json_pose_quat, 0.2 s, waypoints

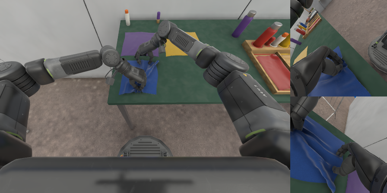R 604 5 815, 0 2 -100, 11 99 2, 43, tips 15 17 124, 24 75 125, 6 76 125, -10 40 66, -21 39 59. L 416 32 814, 0 -2 -100, 11 99 -2, 0, tips 16 -38 123, 22 -50 125, 6 -43 124, -10 -43 56, -22 -42 51. Base. Head 0 57. Camera 102 1 1314, 47 0 -88, 0 -100 0
{"right": {"position": [0.604, 0.005, 0.815], "rotation": [0.001, 0.058, 0.998, 0.008], "gripper": 0.043, "thumb": [0.015, 0.017, 0.124], "index": [0.024, 0.075, 0.125], "middle": [0.006, 0.076, 0.125], "ring": [-0.010, 0.040, 0.066], "little": [-0.021, 0.039, 0.059]}, "left": {"position": [0.416, 0.032, 0.814], "rotation": [0.001, -0.055, -0.998, 0.009], "gripper": 0.000, "thumb": [0.016, -0.038, 0.123], "index": [0.022, -0.050, 0.125], "middle": [0.006, -0.043, 0.124], "ring": [-0.010, -0.043, 0.056], "little": [-0.022, -0.042, 0.051]}, "base": [0.000, 0.000, 0.000], "head": [0.000, 1.001]}

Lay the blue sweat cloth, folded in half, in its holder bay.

{"right": {"position": [0.604, 0.004, 0.812], "rotation": [0.001, 0.051, 0.999, 0.009], "gripper": 0.038, "thumb": [0.015, 0.022, 0.124], "index": [0.024, 0.071, 0.125], "middle": [0.006, 0.071, 0.125], "ring": [-0.010, 0.040, 0.065]}, "left": {"position": [0.417, 0.033, 0.814], "rotation": [0.001, -0.050, -0.999, 0.013], "thumb": [0.018, -0.064, 0.111], "index": [0.020, -0.037, 0.119], "middle": [0.005, -0.033, 0.117], "little": [-0.021, -0.041, 0.052]}, "base": [0.000, 0.001, 0.000]}
